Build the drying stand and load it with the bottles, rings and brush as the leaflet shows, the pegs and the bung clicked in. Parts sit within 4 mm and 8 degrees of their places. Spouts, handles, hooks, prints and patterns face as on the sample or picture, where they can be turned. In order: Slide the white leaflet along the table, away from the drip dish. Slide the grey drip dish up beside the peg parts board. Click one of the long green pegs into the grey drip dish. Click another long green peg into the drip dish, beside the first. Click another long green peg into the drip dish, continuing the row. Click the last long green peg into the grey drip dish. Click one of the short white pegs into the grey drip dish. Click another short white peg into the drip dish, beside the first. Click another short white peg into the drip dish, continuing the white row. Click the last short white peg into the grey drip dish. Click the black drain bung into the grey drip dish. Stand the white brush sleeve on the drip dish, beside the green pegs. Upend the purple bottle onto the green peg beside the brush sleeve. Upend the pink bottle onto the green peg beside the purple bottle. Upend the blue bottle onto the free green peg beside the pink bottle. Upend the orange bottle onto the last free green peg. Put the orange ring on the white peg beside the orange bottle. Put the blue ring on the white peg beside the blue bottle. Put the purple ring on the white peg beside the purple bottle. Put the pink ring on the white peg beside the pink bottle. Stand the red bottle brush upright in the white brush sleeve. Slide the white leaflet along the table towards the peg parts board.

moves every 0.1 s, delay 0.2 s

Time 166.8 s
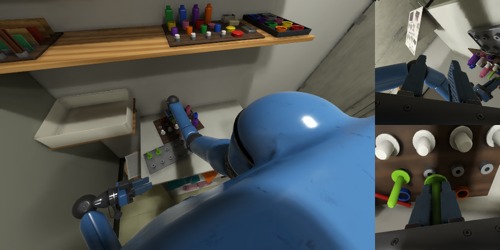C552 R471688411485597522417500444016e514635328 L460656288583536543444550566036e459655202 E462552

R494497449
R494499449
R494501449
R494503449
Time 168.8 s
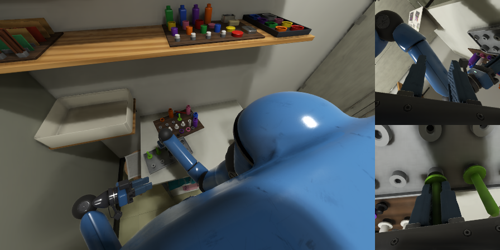C552 R465699357485597521417500444016e528654287 L460656288583536543444550566036e459655202 E462552

R501514499499500499500
R503519498498500498500
R504522498497500498500
R504525498497500498500
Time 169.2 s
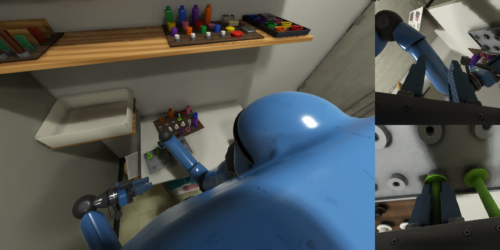C552 R464701358485596522417500444016e528654288 L460656289583536543444550566036e459655203 E462552

R504523497
R505525497498500498500
hold
hold
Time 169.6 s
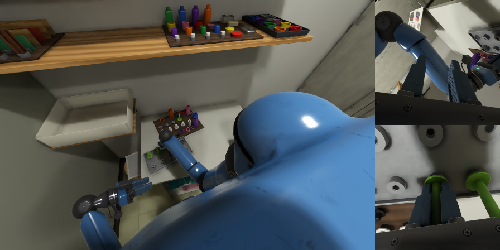C552 R464702358485597521417500444016e527654289 L460656289583536543444550566036e459655204 E462552

R503514498499500499500
R501504499500500500500
R500500500
R500498500501500500500
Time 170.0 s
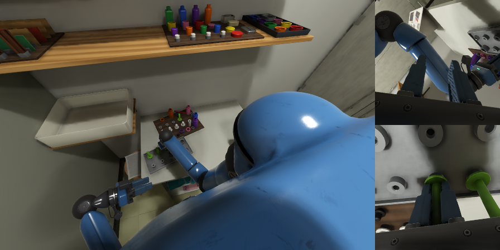C552 R465702357485597521417500444016e528654288 L460656288583536543444550566036e459655203 E462552

hold
R500497500
hold
hold
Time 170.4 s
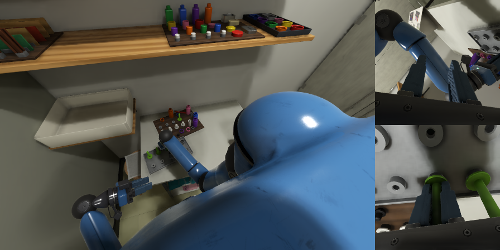C552 R465702356486597521417500444016e528654287 L460656288583536543444550566036e459655202 E462552

R500498500500500500510
hold
hold
hold
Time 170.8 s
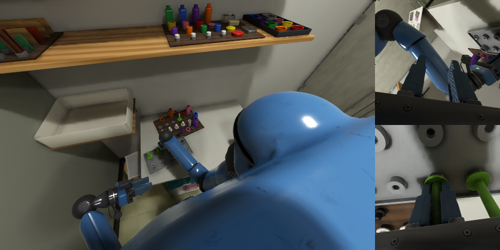C552 R465702356486597521417500444016e528654286 L460656288583536543444550566036e459655202 E462552

R500495500
R500485500
R500475500
R501471499
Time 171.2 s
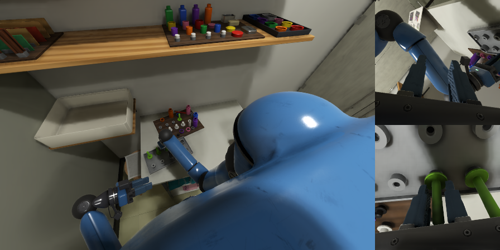C552 R465699357486597521417500444026e528654287 L460656288583536543444550566036e459655202 E462552

R501470500
R501470501
R502474508
R505482517500500500500
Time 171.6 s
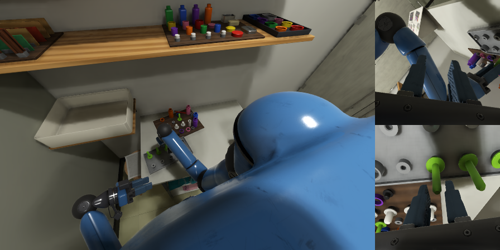C552 R465686357485597521417500444026e526654289 L460656288583536543444550566036e459655202 E462552

R509490529
R512495541
R514496549
R515496551
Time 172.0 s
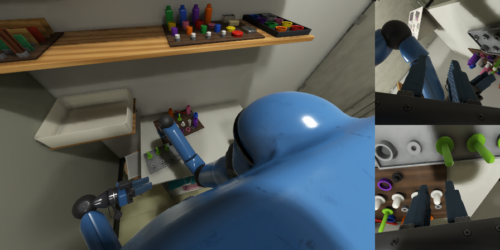C552 R468679367485597521417500444026e523652294 L460656288583536543444550566036e459655202 E462552

R515496551
R515496551
R515496551
R516496551
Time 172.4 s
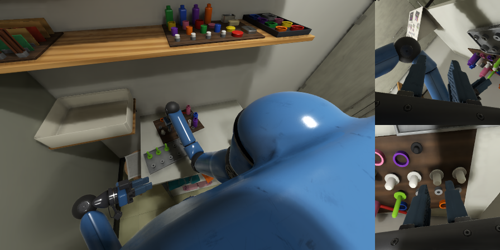C552 R474678389485597521417500444026e519648308 L460656288583536543444550566036e459655202 E462552

R515496550
R514496549
R513498543
R510502533
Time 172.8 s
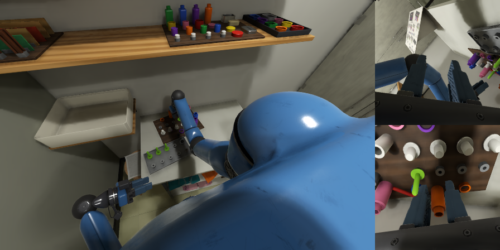C552 R481676412485597521417500444026e518639325 L460656288583536543444550566036e459655202 E462552

R506508522
R503513511
R501511504
R500505501
